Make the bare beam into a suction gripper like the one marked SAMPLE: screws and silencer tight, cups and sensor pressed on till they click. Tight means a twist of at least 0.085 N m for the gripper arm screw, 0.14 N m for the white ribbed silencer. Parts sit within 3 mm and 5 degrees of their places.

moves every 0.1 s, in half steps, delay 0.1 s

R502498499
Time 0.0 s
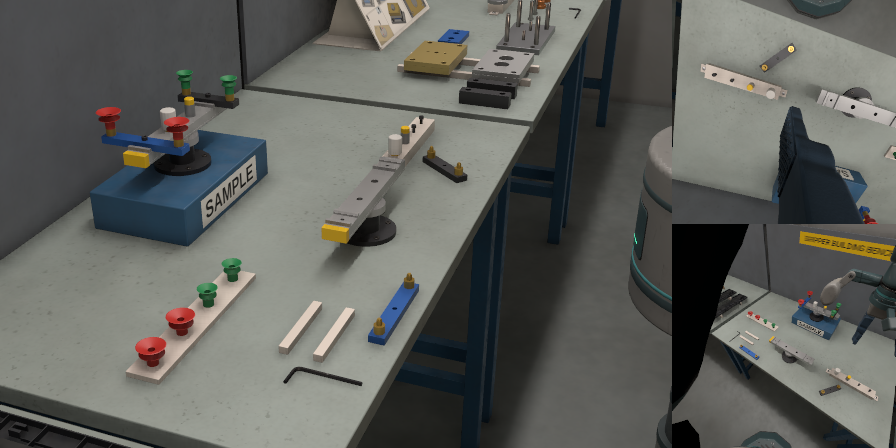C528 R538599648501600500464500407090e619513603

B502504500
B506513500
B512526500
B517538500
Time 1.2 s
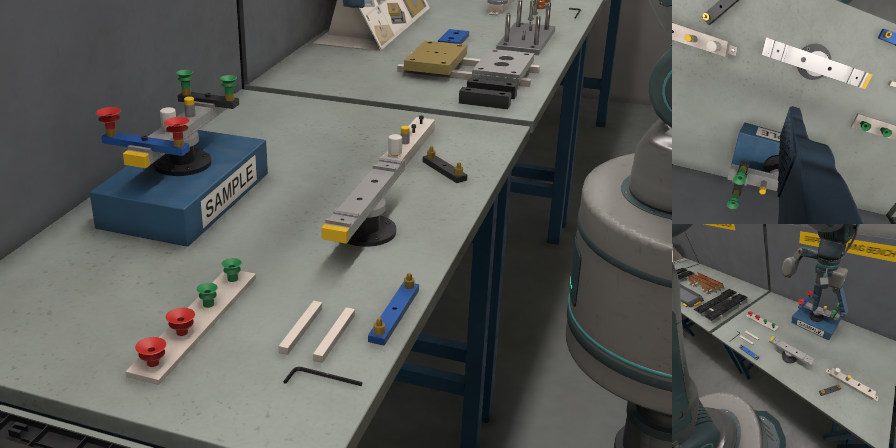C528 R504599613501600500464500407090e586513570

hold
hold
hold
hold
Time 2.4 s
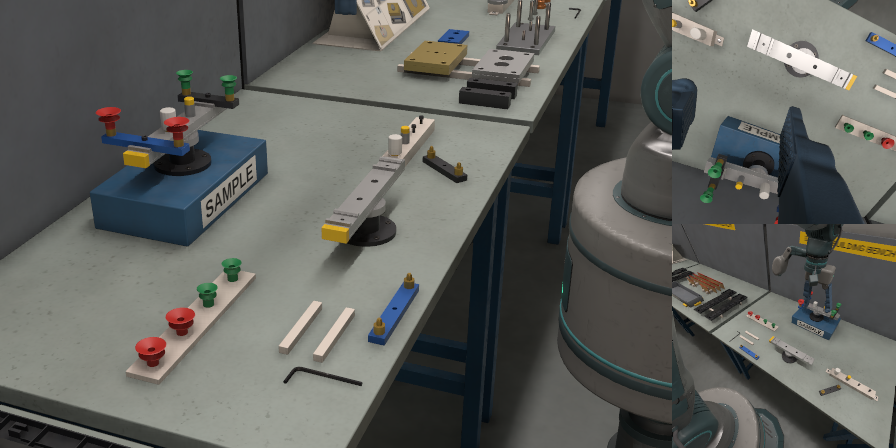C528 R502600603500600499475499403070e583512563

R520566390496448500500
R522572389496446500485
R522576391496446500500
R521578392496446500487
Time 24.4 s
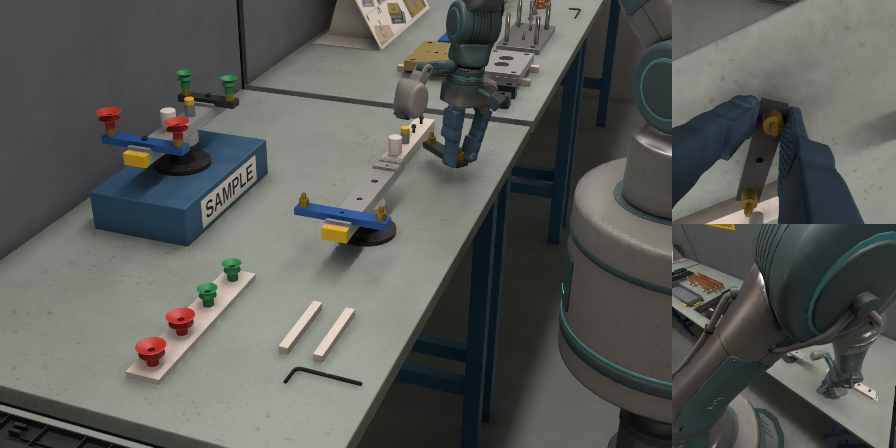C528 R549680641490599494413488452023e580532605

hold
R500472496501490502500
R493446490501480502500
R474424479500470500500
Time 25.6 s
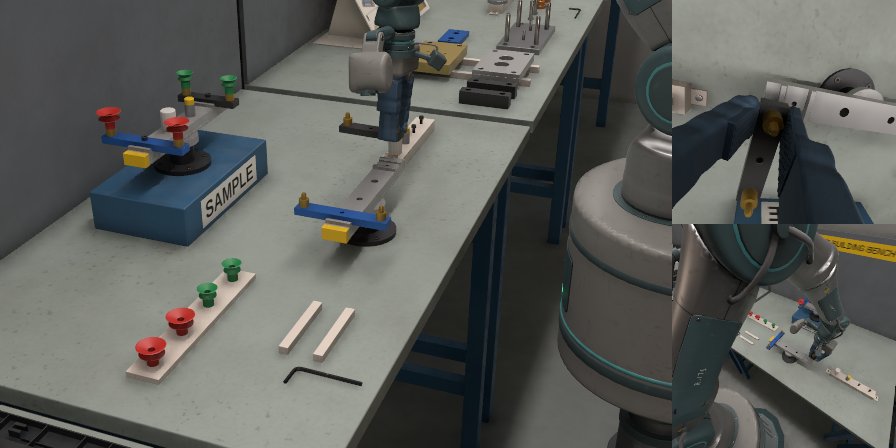C528 R517659620495599487459486410023e571525586

R472526478
R488516490
hold
hold
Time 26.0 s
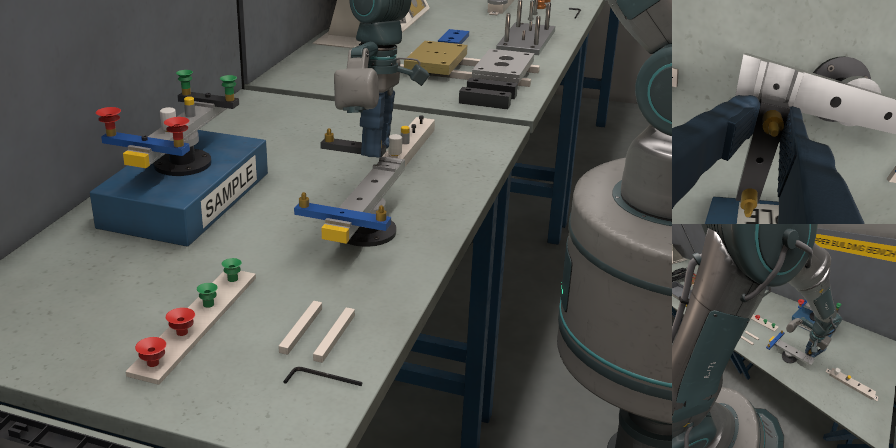C528 R512664616495599486463485408023e565528586

hold
R516498492
R531498485
R539498483
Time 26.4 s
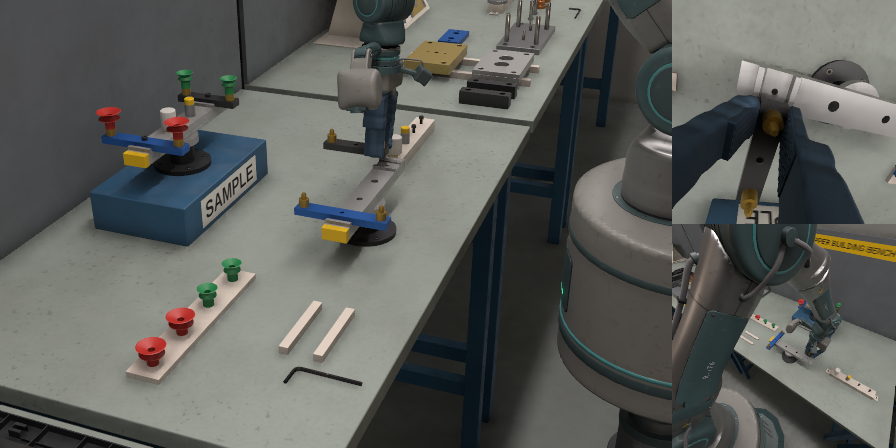C528 R514664615495599486463485408023e566528586

R539498483
R539498483
R538498482
R532504484
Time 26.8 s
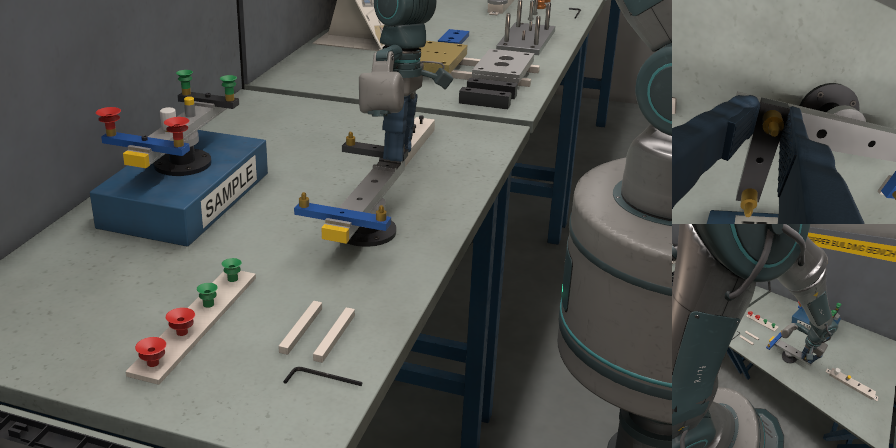C528 R522664612495599486463485408023e570525584

R527512487
R516520492
R507520496
R502512499
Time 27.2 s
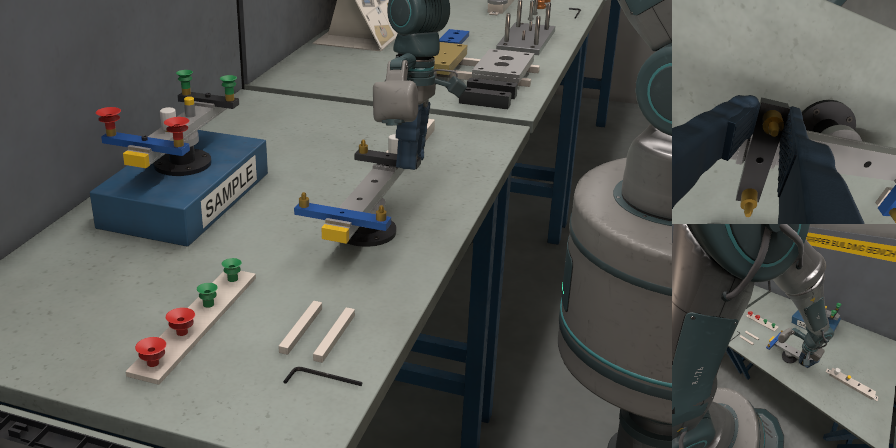C528 R527667610495599486463485408023e571524584

hold
hold
R501500497500500500510
R501500497500500500508
hold
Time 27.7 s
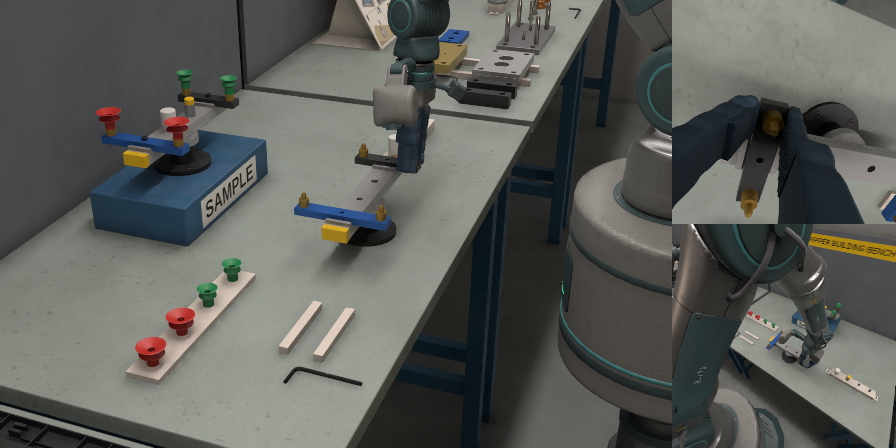C528 R527668610495599486463485408026e570525585

hold
hold
R501496497
R500496496
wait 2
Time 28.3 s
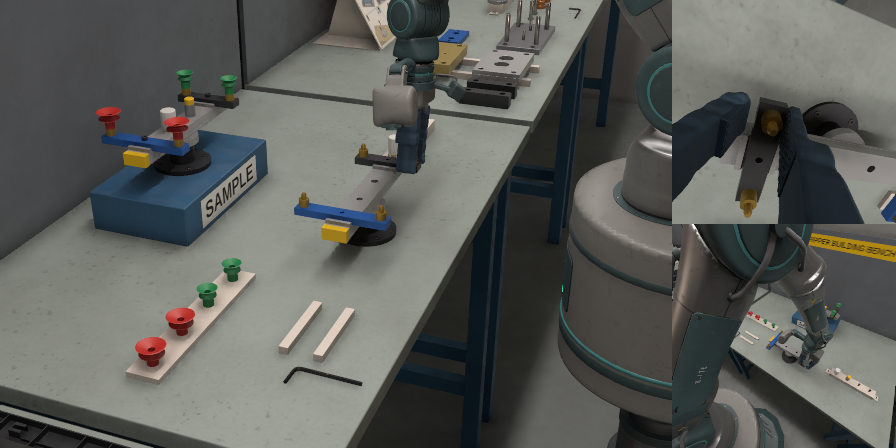C528 R526668610495599486463485408031e570525585

hold
R501470497
R502444504500500500496
R506432530
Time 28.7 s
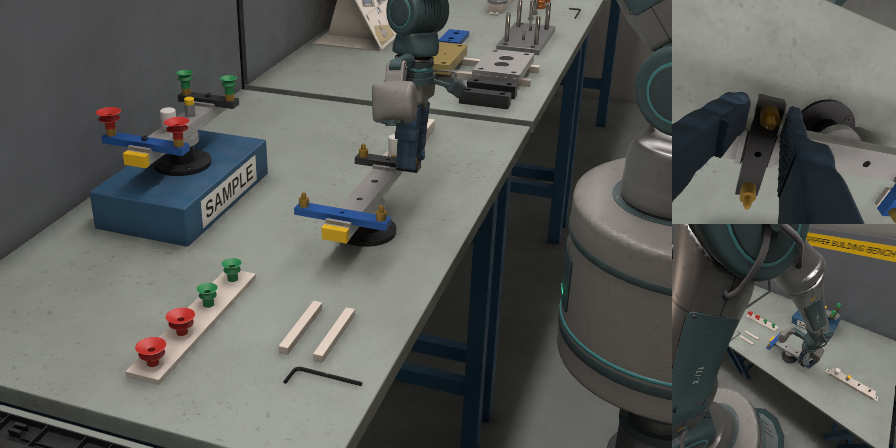C528 R526665610495599486463485408031e571524584

R510438566500500500494
R511462599498500501500
R512490621498500501495
R514510629
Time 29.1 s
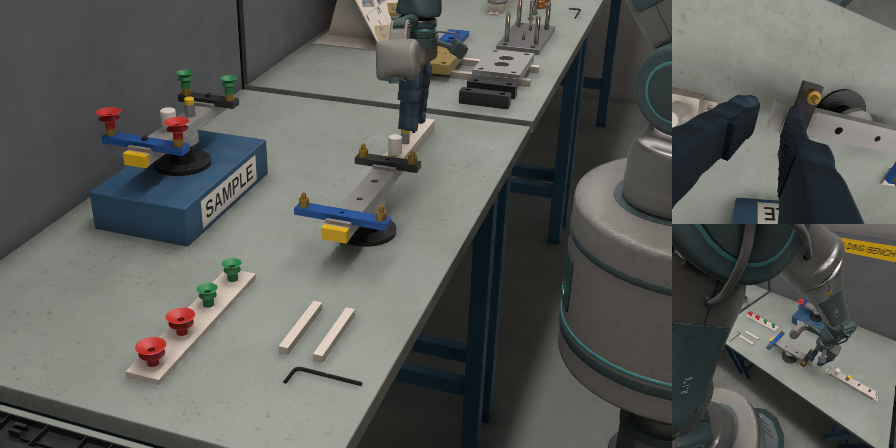C528 R528654626494599485463484408020e577521585

R516516628
R514522624500500500500
R513528623
R514536620
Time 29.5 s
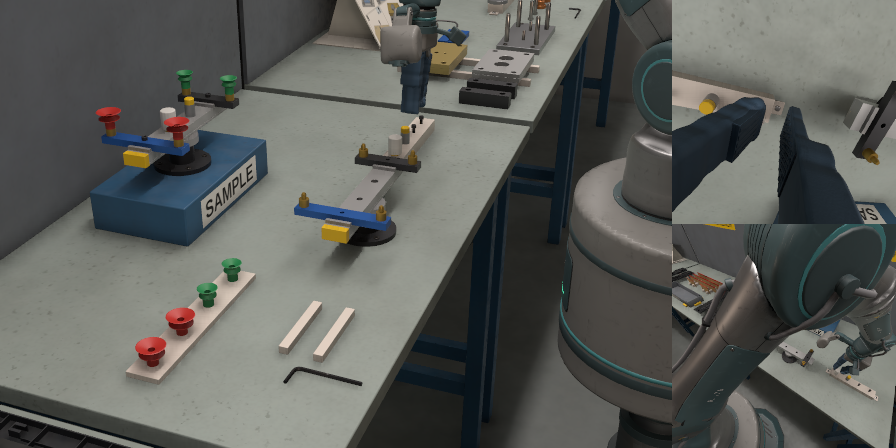C528 R531659653494598484464483409018e576532602

R514540616
R513542598500500500500
R509544578
R504542549503500501500
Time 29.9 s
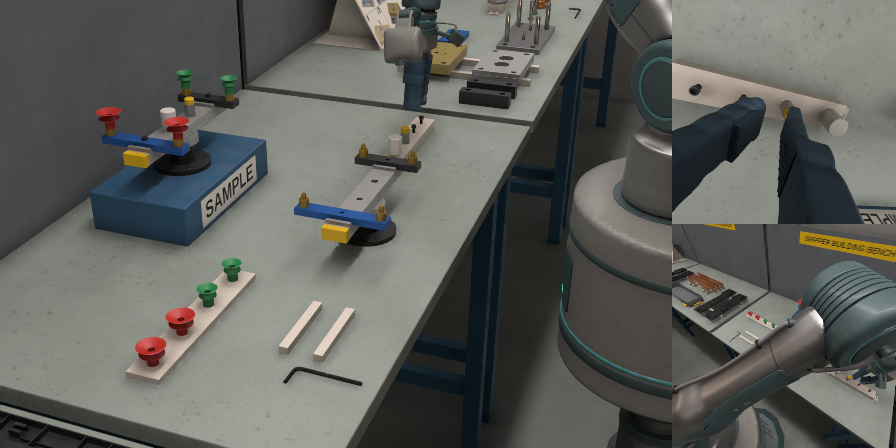C528 R534667677494598482463481409018e576547618

R502536526
R502520508
R501506502
hold
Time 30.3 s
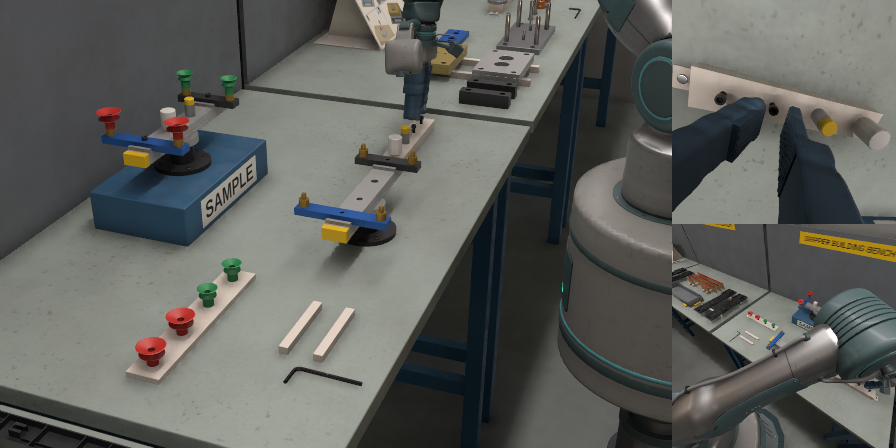C528 R534674682494598483464482409018e575556624

hold
R502514495
R501532493
R501536493
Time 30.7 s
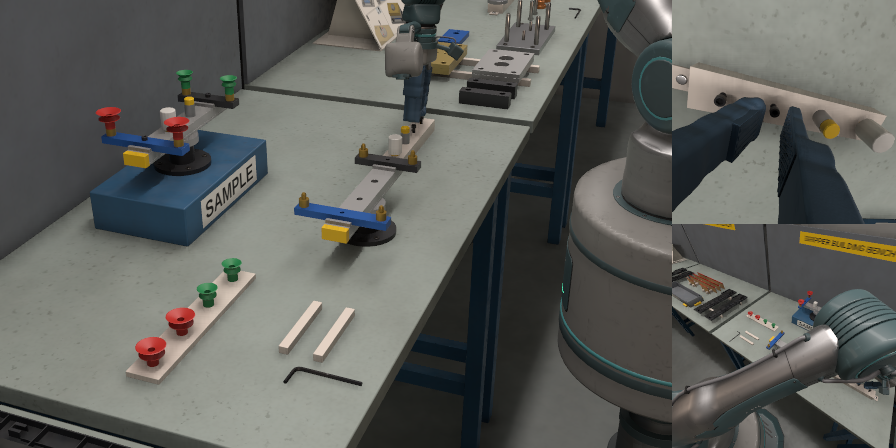C528 R534676682494598484464483409018e575556624

R501526497500500500496
R503510501
R505502502
hold
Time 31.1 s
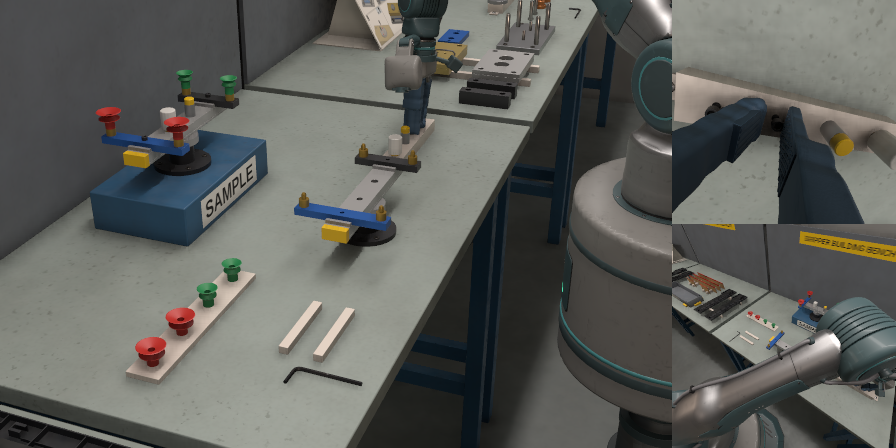C528 R534681682494598484463482409014e574560626

hold
R501496497500500500486
hold
hold
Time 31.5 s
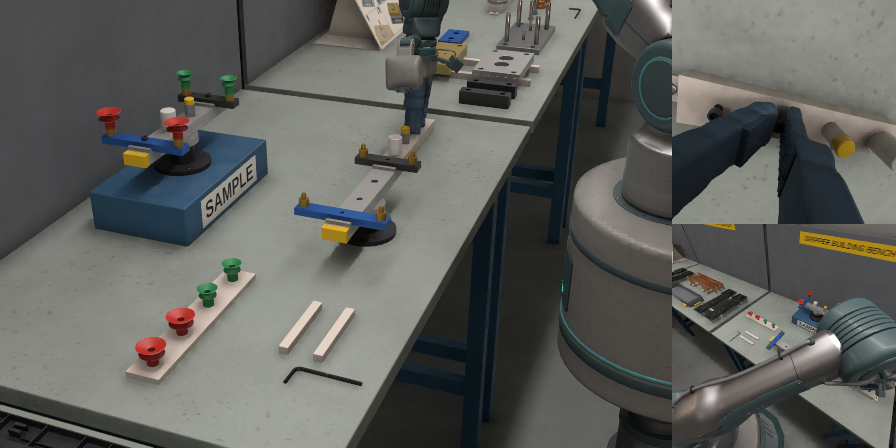C528 R534681683494598483463482409008e574560626

hold
R501496497
R501486497
R501476497
R501470497
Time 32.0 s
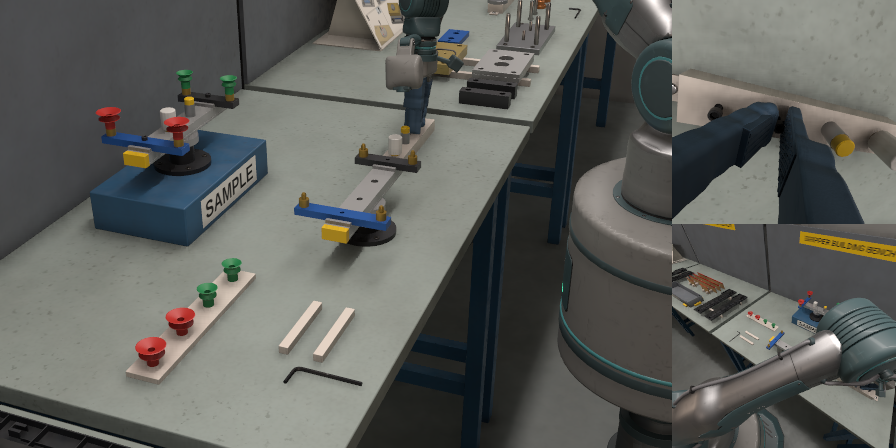C528 R534680683494598483463482409008e574559626

R501472497
R501482497
R501492497
hold
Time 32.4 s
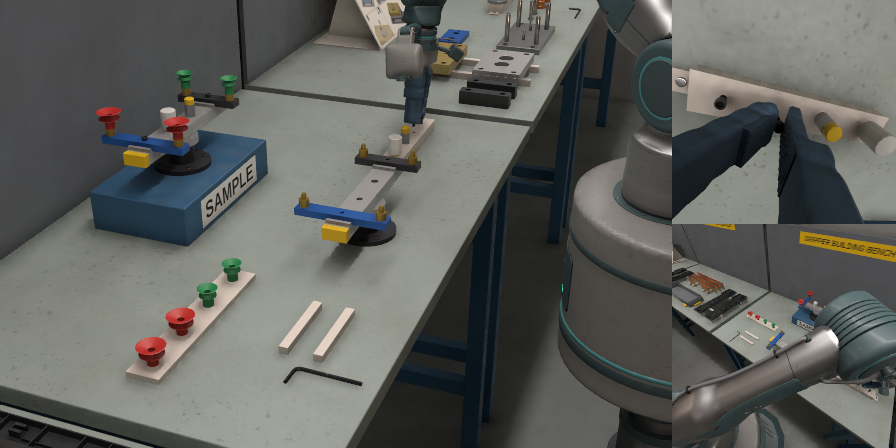C528 R534676682494598484463482409008e575557624

hold
R497474486
R492452470
R484436441
R477436411
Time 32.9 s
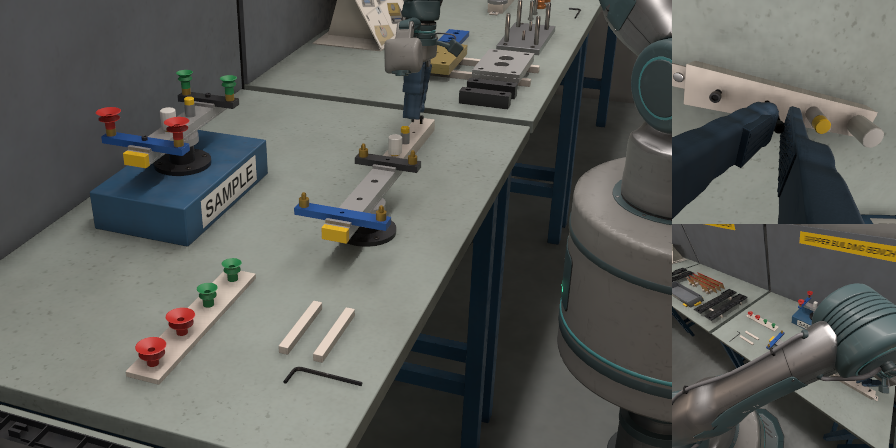C528 R533671680493598484463482409008e575552621

R469442391498500501500
R464452382
R464462377
R464468375
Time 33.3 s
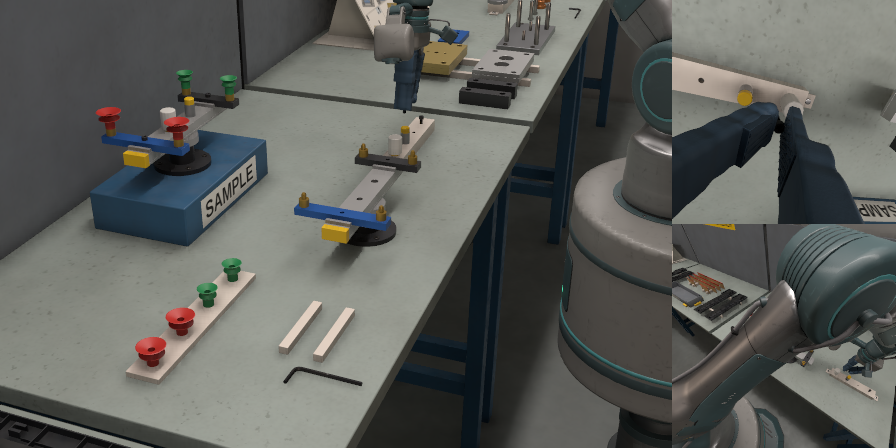C528 R527660659493598484463483409008e574537607

R463472374496498502500
R463476374
R463480374496500500500
R462484372
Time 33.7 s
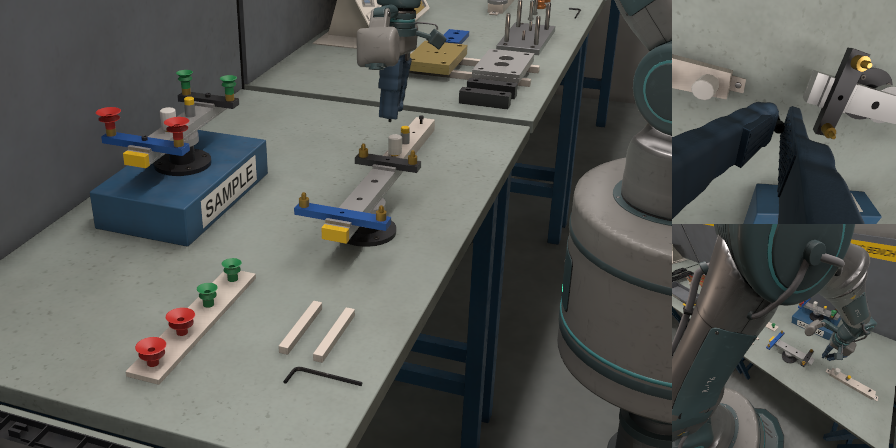C528 R519654633493598483464482408008e573527592

R461488370496500502500
R462490372
R464494371496500502500
R464498371
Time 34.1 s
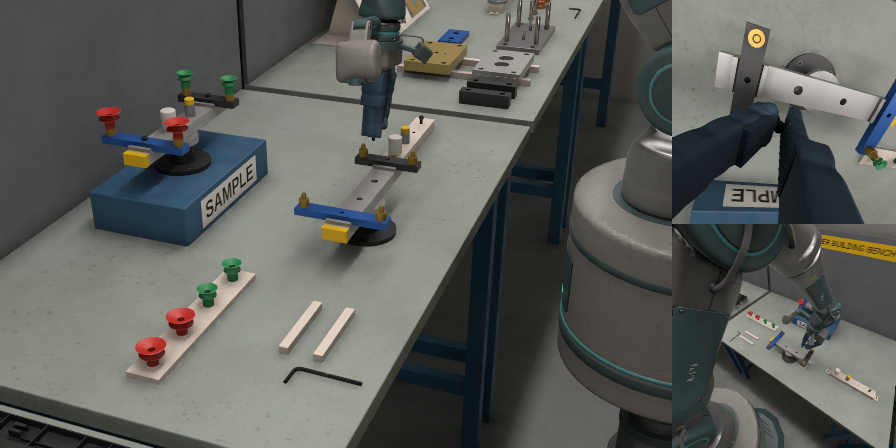C528 R511652606493598482464481409008e571522578

R463504374
R463512378496500502500
R468520393
R476526414
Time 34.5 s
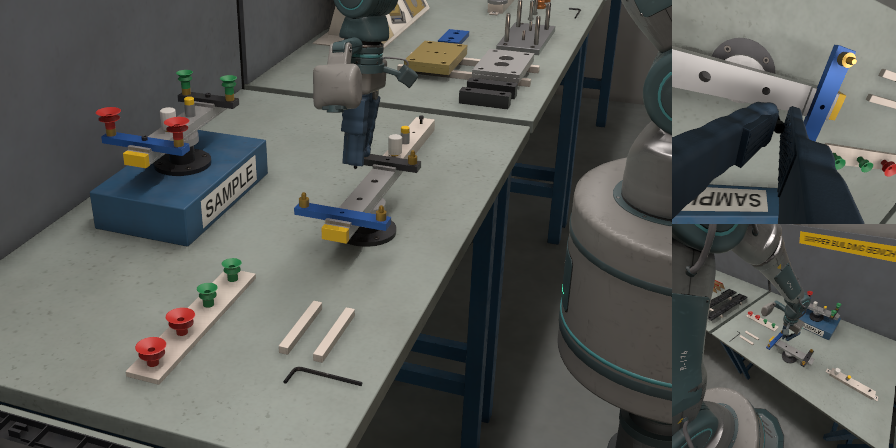C528 R503653580493598482464480409008e567520567

R485530443
R490530467
R496520487
hold
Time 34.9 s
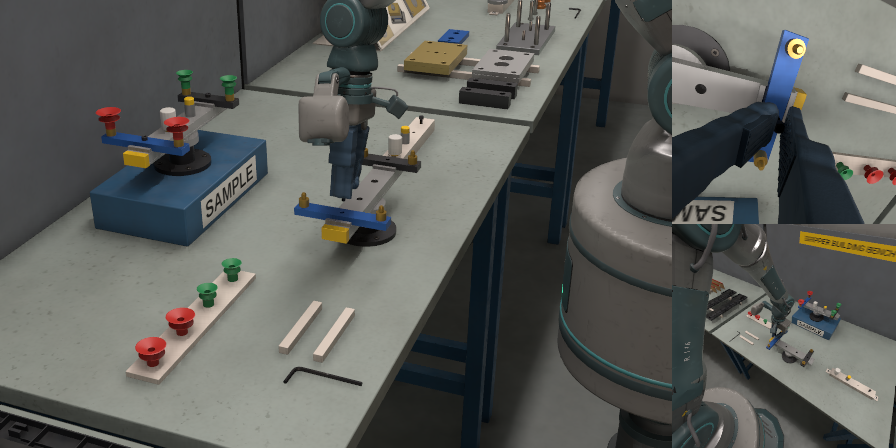C528 R499659567493598481464480409007e562522562

hold
hold
hold
hold
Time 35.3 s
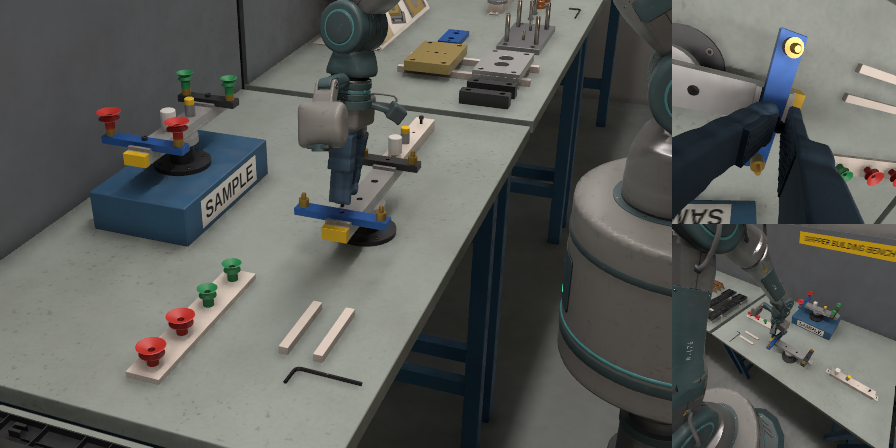C528 R499660566492598481464479409007e561523562

R501498502
hold
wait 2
R503504501
R504510503
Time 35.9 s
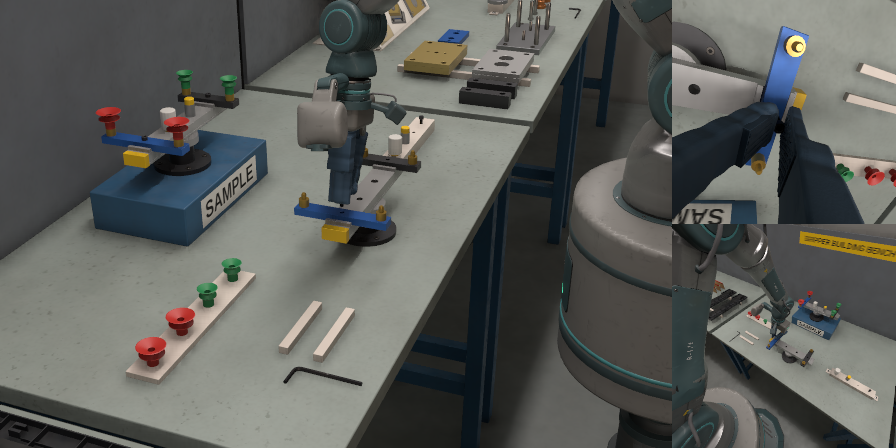C528 R499660566492598481464479409007e561523562

R504514503
R503514501
R502512499
R502510499
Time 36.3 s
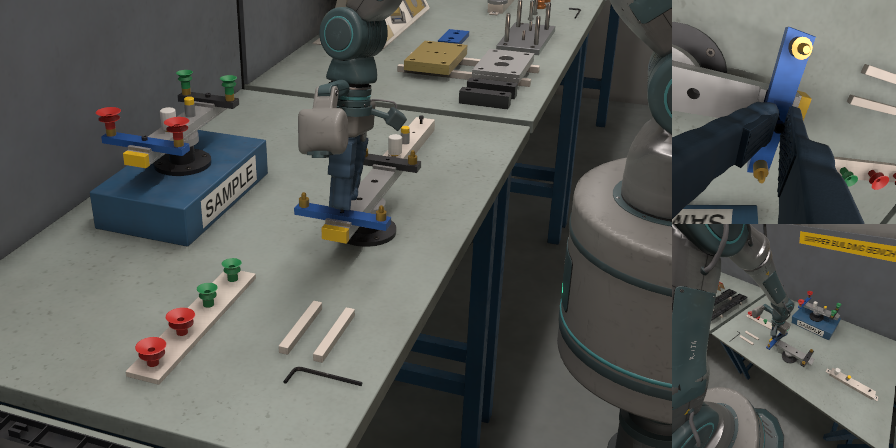C528 R499663567492598481464479409007e559524563

hold
R502500499
hold
hold
R503498501500500500512
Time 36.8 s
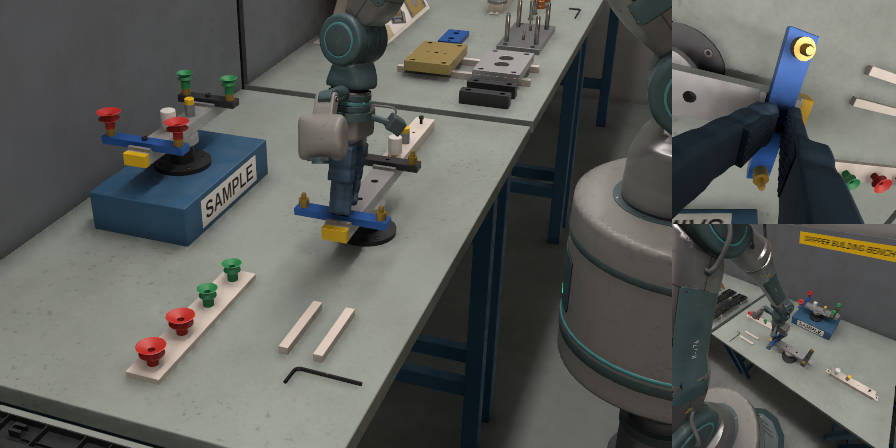C528 R499665567492598481464479409007e558525563

hold
hold
hold
R504498498505500497500
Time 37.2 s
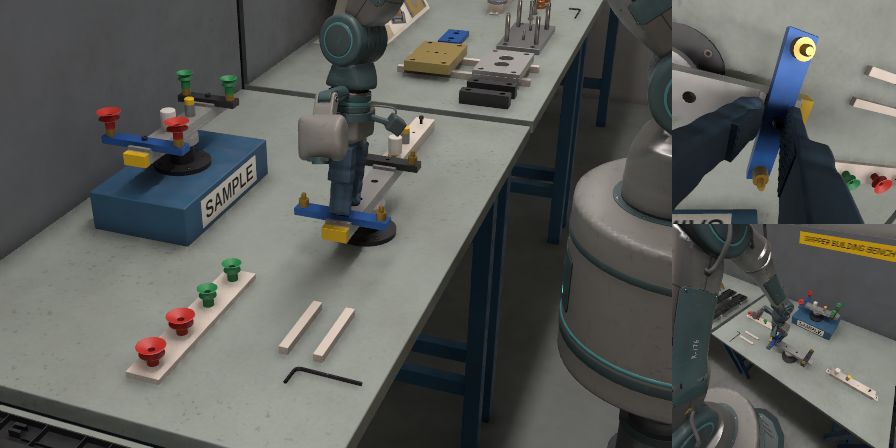C528 R499665567492598481464479409020e558525563

R508496494514500493500
R513496491522500491500
R518496491527500491500
R514496493522500491500
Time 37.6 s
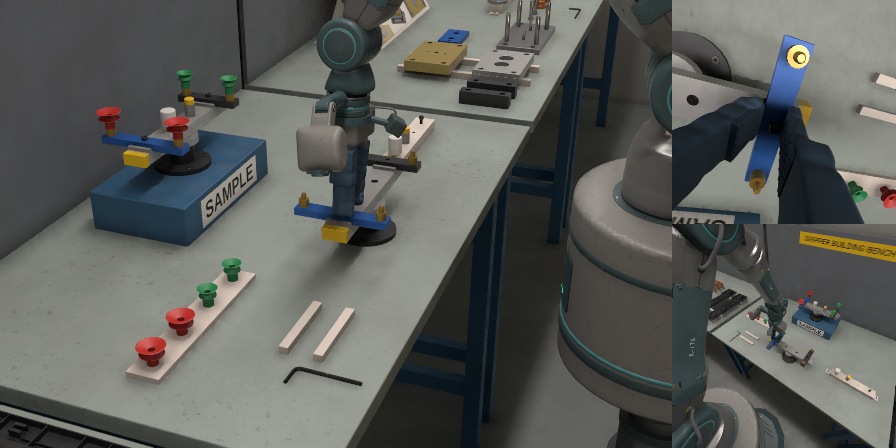C528 R500665566497600492463492408020e558525559

hold
hold
hold
hold
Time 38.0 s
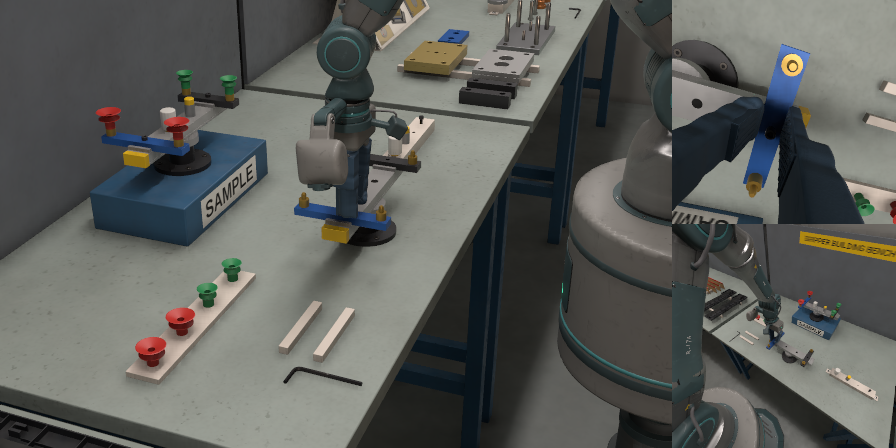C528 R501665565500600500463500407020e558524556

hold
hold
hold
R504498500
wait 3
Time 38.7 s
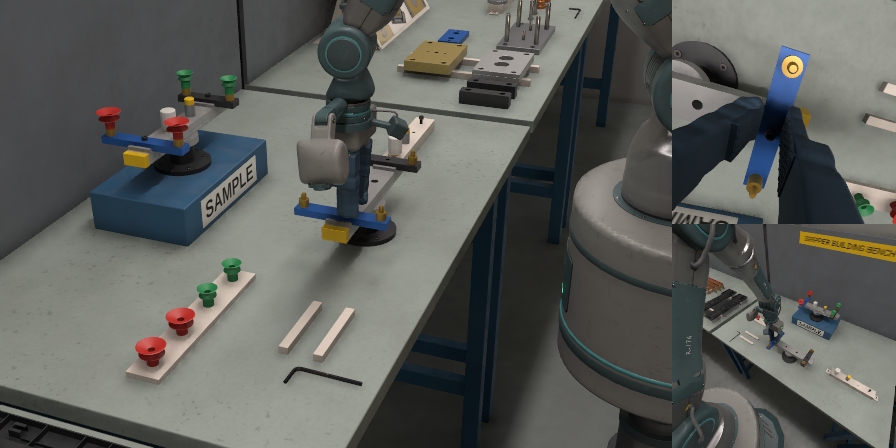C528 R502665565500600499463500407020e558524556

R504498507
R503498514
R487500520
R470498521
R466498521
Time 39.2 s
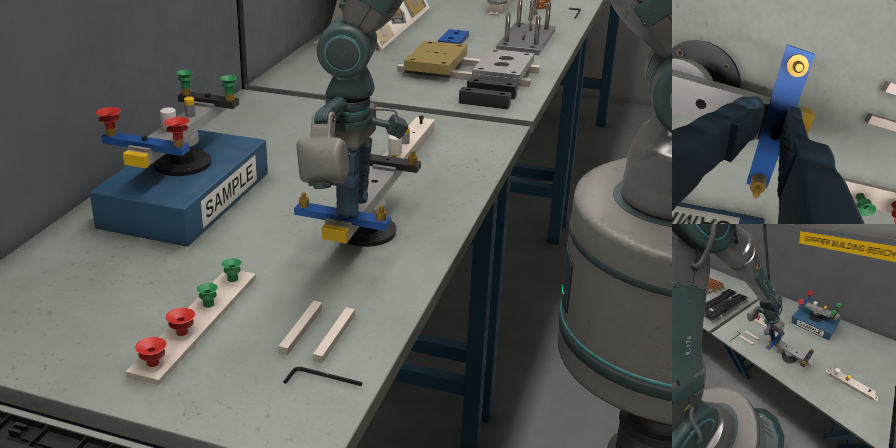C528 R501665566501600499463499407020e557525557

R476498514
R488498503
R501496493
R526496485
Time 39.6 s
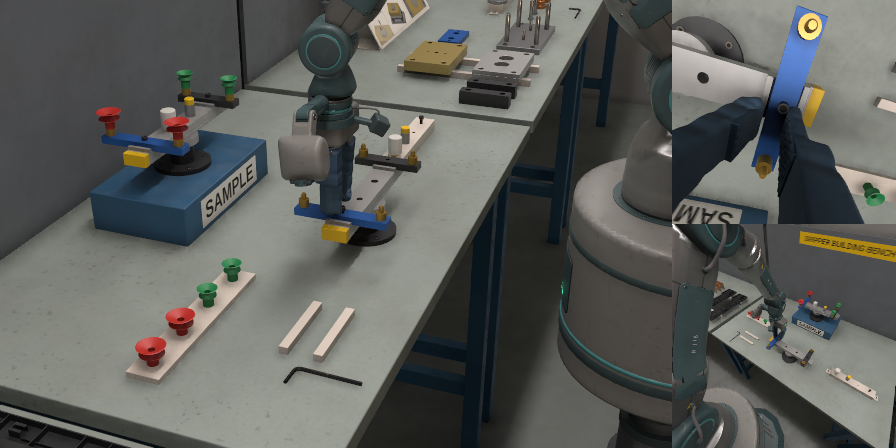C528 R495665569501600499463499407020e555527558

R547496482
R539498494
R517498507
R487498515500500500500
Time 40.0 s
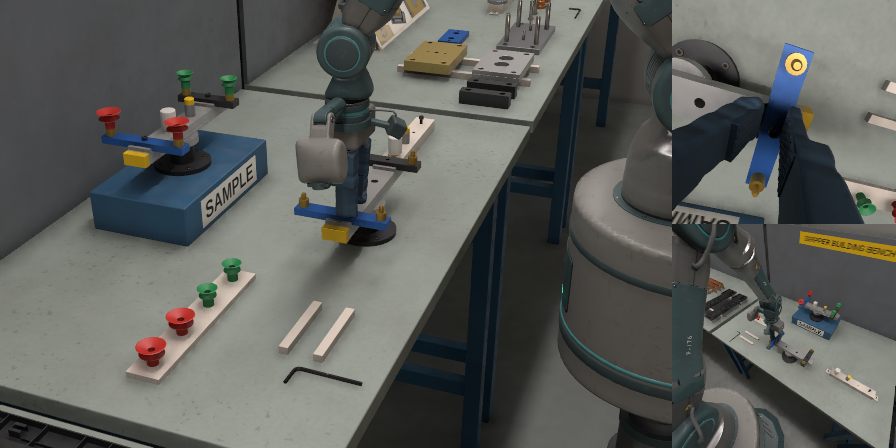C528 R502665566500600500463500407020e558524556

R470498521
R466498521
R476498514
R488498503
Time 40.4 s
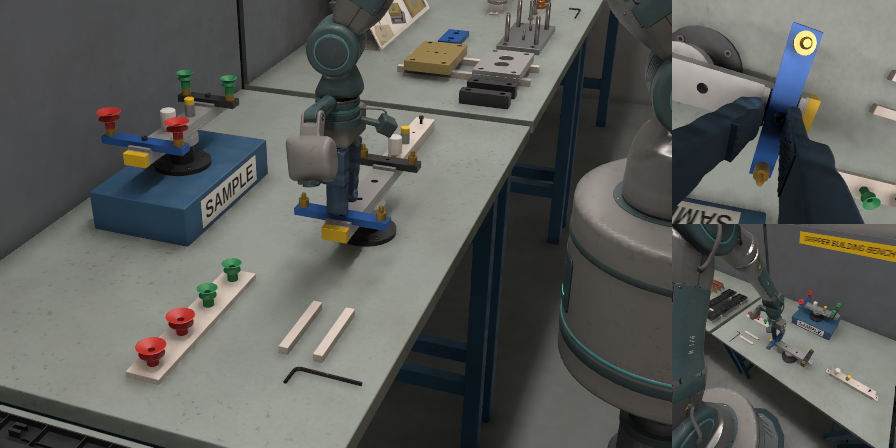C528 R497665568500600499463499407020e556526557

R499498494
R524498486
R545496482
R539496494
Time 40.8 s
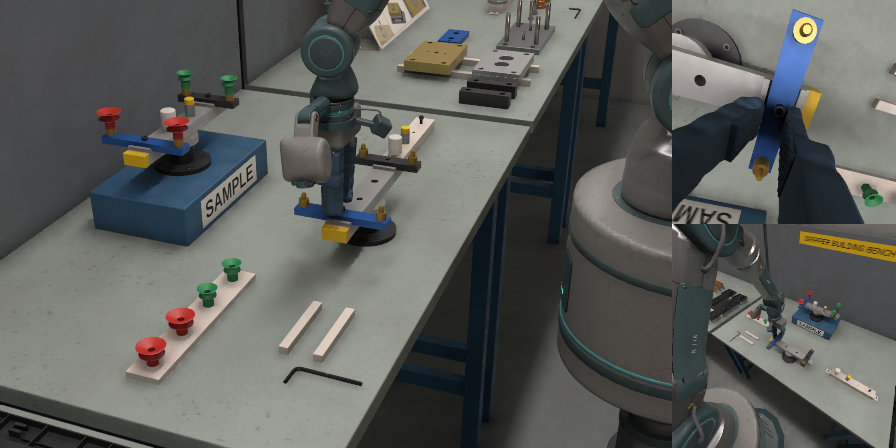C528 R497665567500600499463500407020e556526557

R517498507
R488500517
R470500521
R466498521
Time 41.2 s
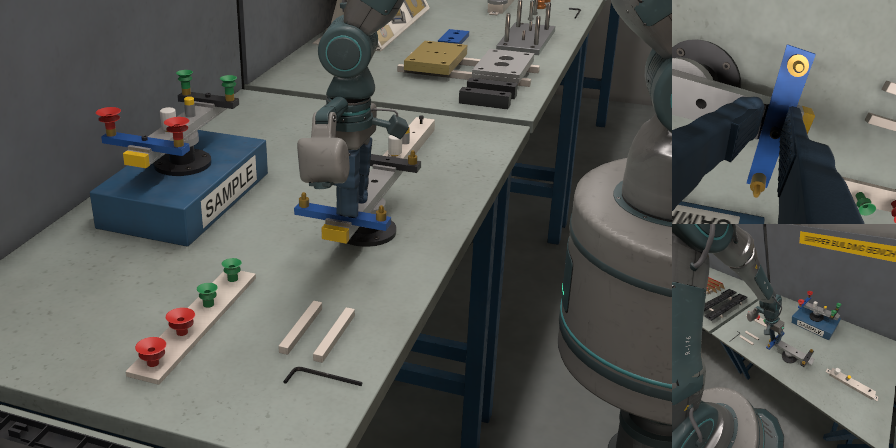C528 R501665566500600499463499407020e558525557

R476498514
R488498503
R499496494
R524496486
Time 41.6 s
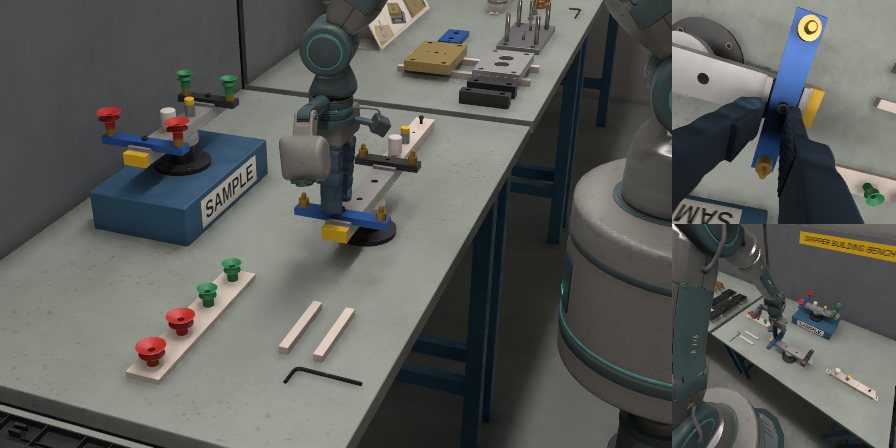C528 R495665568500600499463499407020e555527558

R545498482
R539498494
R517498507
R488498517
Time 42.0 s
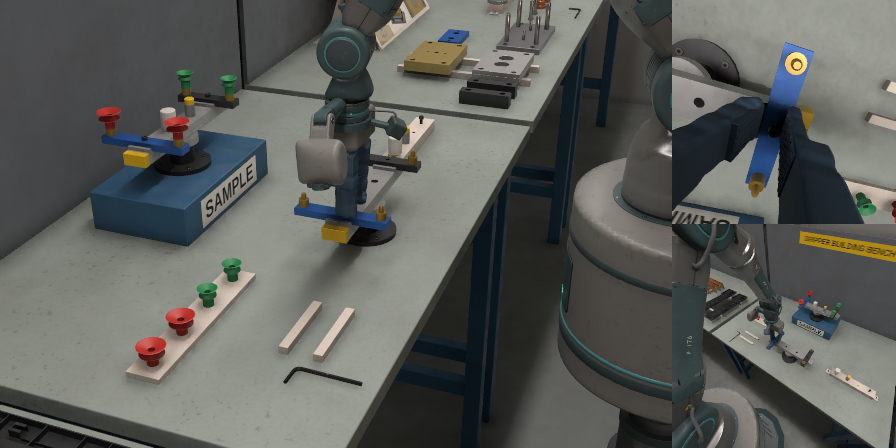C528 R502665566500600500463500407020e558524556

R470498521
R466498521
R476498514
R488498503
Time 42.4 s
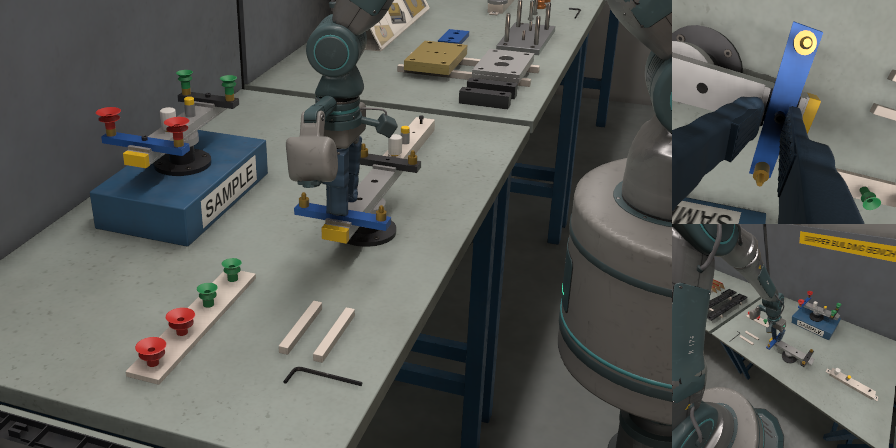C528 R497665568500600499463499407020e556526557

R499496494
R524498486
R545498482
R539496494
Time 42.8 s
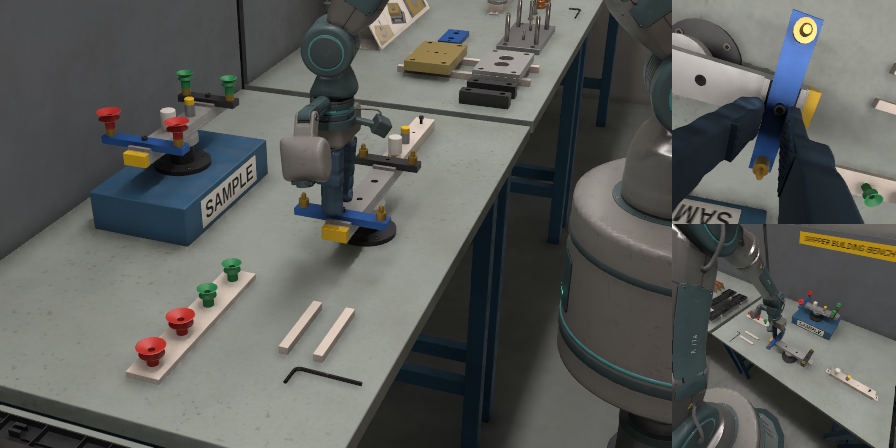C528 R497665567500600500463500407020e556526557

R517496507
R488498517
R472498520
R468498520
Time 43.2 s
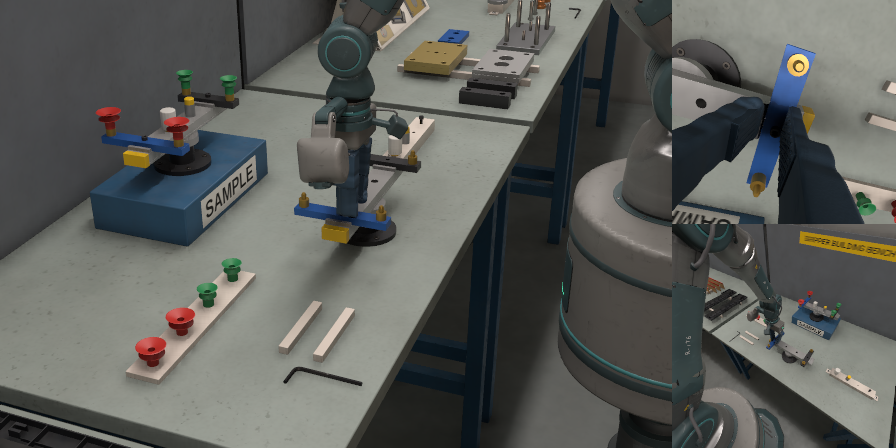C528 R501665566500600499463499407020e558525557

R474498515
R487498504
R499498494
R526498485
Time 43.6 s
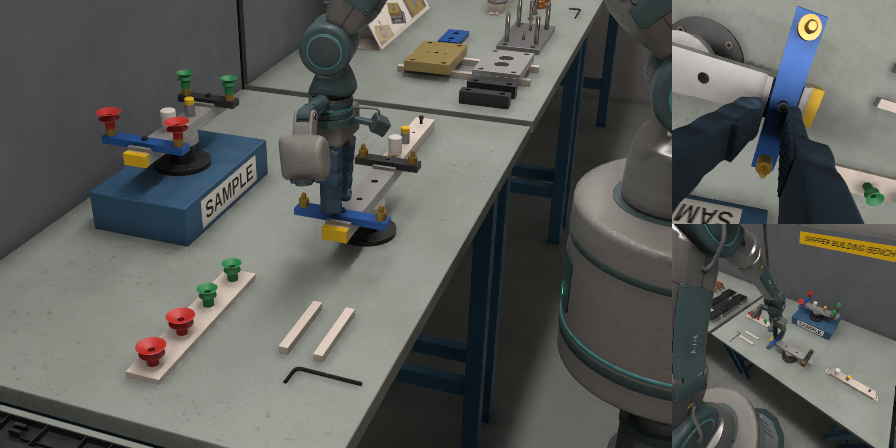C528 R495665569500600499463499407020e555527558

R545496482
R539496494
R517498507
R488500517
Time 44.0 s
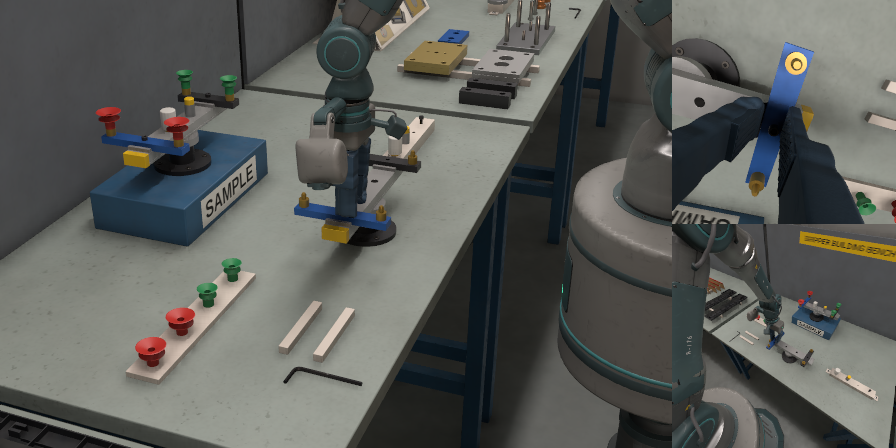C528 R502665566500600500463500407020e558524556

R470500521
R466500521
R476498514
R488498503
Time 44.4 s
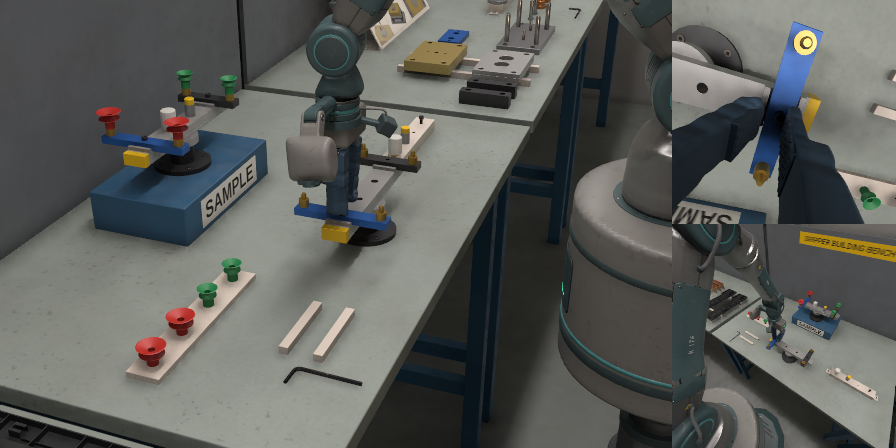C528 R497665568500600499463499407020e556526557

R499498494
R524498486
R545496482
R539496494
